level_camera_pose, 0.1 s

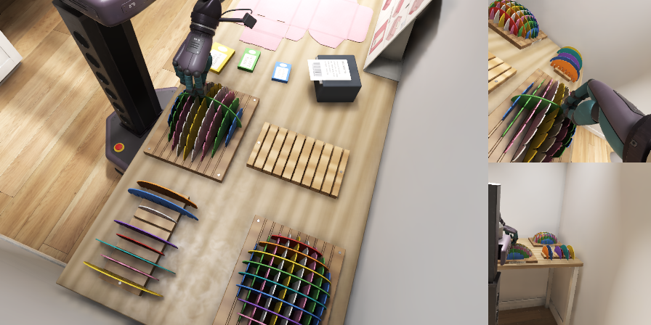R -96 634 515, -6 99 -16, -37 -17 -91, 0, tips 15 43 124, 24 51 125, 7 51 125, -10 42 59, -22 41 54. Base. Camera 754, 2 90 44, 100 -3 0
R476658379494599484463483409000t500500500i500500500m500500500r500500500l500500500 B500500500

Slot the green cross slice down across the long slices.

R476657378494599484463483409000t501507498i499497499m500496498r500501499l500500499
